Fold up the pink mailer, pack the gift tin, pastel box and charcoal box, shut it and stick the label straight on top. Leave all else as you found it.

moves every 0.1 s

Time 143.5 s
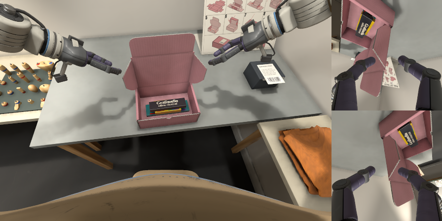C560 R545587352433573515461483410043t500470646i500530646e620528292 L461587341560573532438517577043t500530646i500470647e378529281 E500560

R506507521514461508500e455500530 L488506518516539496500e507507509
R502510520513465508500e441507534 L493510518515536496500e519503521
R489519514510474506500e444517528 L508521516511526497500
R474529505505487503500 L523531511505512499500
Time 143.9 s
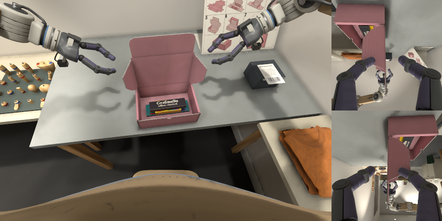C560 R545593360424565491510498401044t500470646i500530646e600531303 L459593348575565512483502598043t500530646i500470647e383532287 E500560

R473525493502496501500 L528524500502504500500
R480509485 L524509491
R484498483 L522499489
R482497486 L522498492
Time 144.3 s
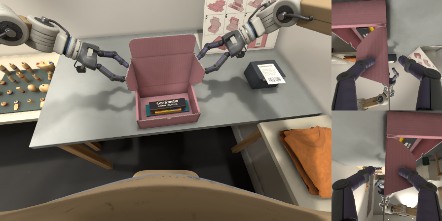C560 R535599356424564489514500401043t500470646i500530646e599534304 L469599347576564510486500599043t500530646i500471647e388536291 E500560

R479499491 L524498496
R478499493 L524499499i500499500
R477498494 L524498501
R478498496i500501501 L522498503
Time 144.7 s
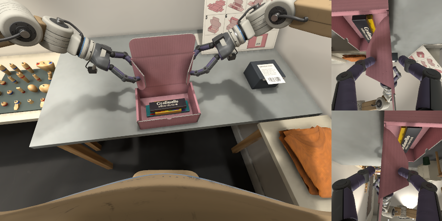C560 R526599353424564489514500401043t500470646i500529646e598535304 L479599347576564510487500599044t500530646i500470646e392537295 E500560

R486499498i500501501 L514499502
R495499498 L505499500
hold
hold
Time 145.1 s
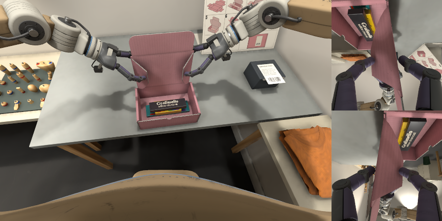C560 R522599353424564489514500401045t500470646i500531647e596535305 L482599347576564510486500599044t500530646i500469646e395537296 E500560

Ri500499500
hold
R499499500t500510501 L502499500t500490500i500499500
R496499502t500511500 L504499503t500488500
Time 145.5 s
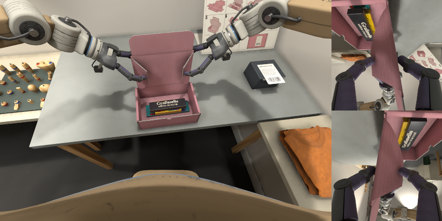C560 R522599353424564490513500401040t500475646i500531647e596535305 L482599348576564511486500599040t500525646i500469646e395537296 E500560

R494499503t500512500 L505499505t500488500
R493499504t500501499i500495499 L505499506t500501500i500504500
R494499502t500501498i500487497 L504499504t500500499i500512498
R497499500t500501498i500489497 L503499501i500510498
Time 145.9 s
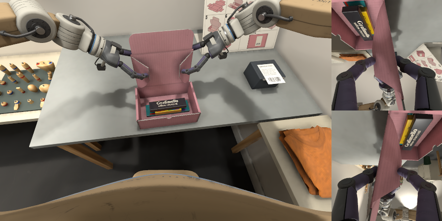C560 R519599355424564489514500401030t500479645i500526646e592536306 L484599350576564510486500599032t500521646i500473646e397537298 E500560

Rt500505498i500491498 Lt500496498i500509498
Rt500507499 Lt500494498i500507499
Rt500506499i500494499 Lt500493498i500508499
Ri500496500 L500498499i500509498
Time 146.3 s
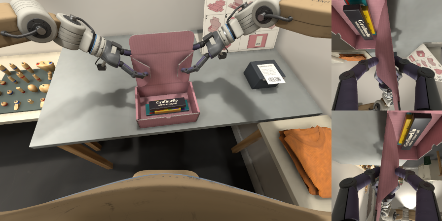C560 R519599355424564490513500401023t500483644i500523645e592536306 L484599350576564511486500599023t500517644i500478645e398537298 E500560

Ri500495500 Lt500496499i500505499
Ri500495499 Lt500496500i500504500
Rt500503500i500494499
Rt500504500 Lt500496499i500505499
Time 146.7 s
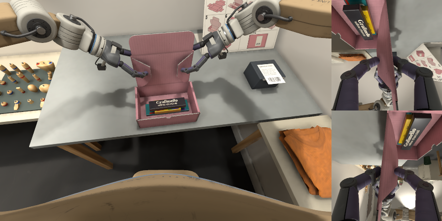C560 R519599355424564490513500401021t500484645i500521646e592536306 L484599350576564511486500599020t500516645i500479646e398537298 E500560

Rt500504499 Lt500495499i500506499
Rt500504499i500494499
Rt500504499 Li500506499
Ri500494499 Lt500495499i500506499
